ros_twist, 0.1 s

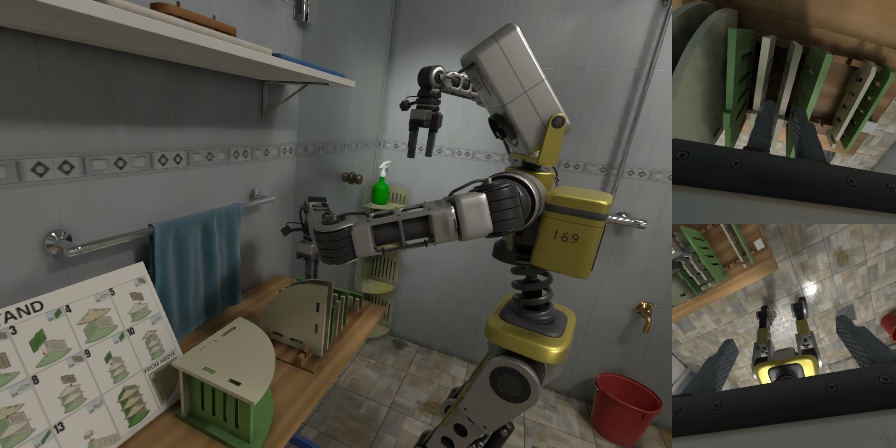R 348 -77 520, 0 0 -100, 0 -100 0, 110. L 498 202 154, 0 0 -100, 22 -98 0, 21. Base. Camera -108 928 602, 57 -77 -28, -79 -61 8

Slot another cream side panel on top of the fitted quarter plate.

right_twist: {linear: {x: 0.000, y: 0.000, z: 0.000}, angular: {x: 0.00, y: 0.00, z: 0.00}}
right_gripper: {position: 0.110}
left_twist: {linear: {x: 0.003, y: 0.002, z: -0.107}, angular: {x: 0.00, y: 0.00, z: 0.00}}
left_gripper: {position: 0.021}
cmd_vel: {linear: {x: 0.000, y: 0.000}, angular: {z: 0.00}}
